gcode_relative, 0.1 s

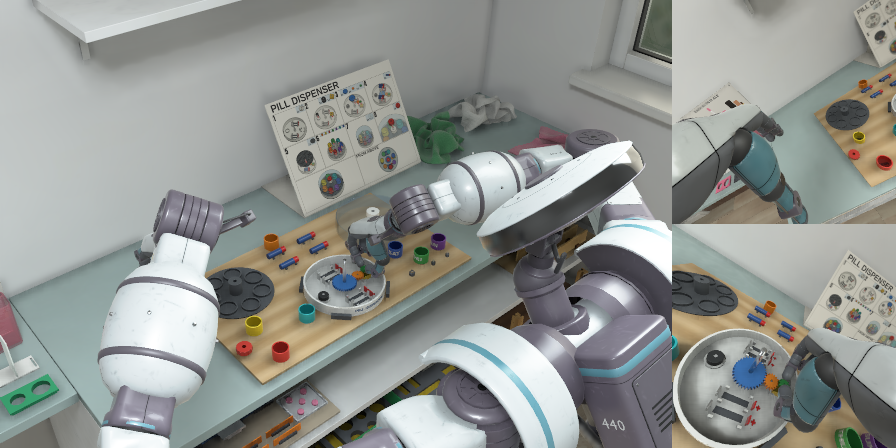R 677 -111 35, 1 3 -100, 100 -9 1, 3, tips 24 41 133, 27 72 136, 9 56 78. L 613 383 288, 0 0 -100, -100 0 0, 119, tips 22 14 152, 30 -130 154, 6 -130 154. Base. Camera -297 808 1147, 61 -52 -59, -65 -76 0

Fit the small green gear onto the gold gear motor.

T1 G91 G1 X0.2 Y0.1 Z-1.7 A0.0 B0.0 C0.0 S0.6
